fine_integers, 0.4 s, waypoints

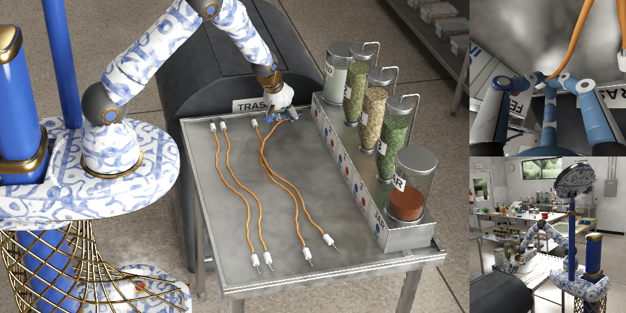R 547 293 42, 34 26 -90, -59 81 1, 6, tips 0 -15 145, 5 6 142, -5 8 143. Base. Camera 310 -1308 1205, 4 77 -63, 100 -4 2
54750,29251,4237,-8364,25845,1997,574,0,-1499,14454,497,631,14218,-465,838,14283,0,0,0

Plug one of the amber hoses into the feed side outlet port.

55908,29335,3604,-4698,26620,1083,3356,0,1700,12209,-2451,-1455,11072,2494,-1442,11032,14,3,0
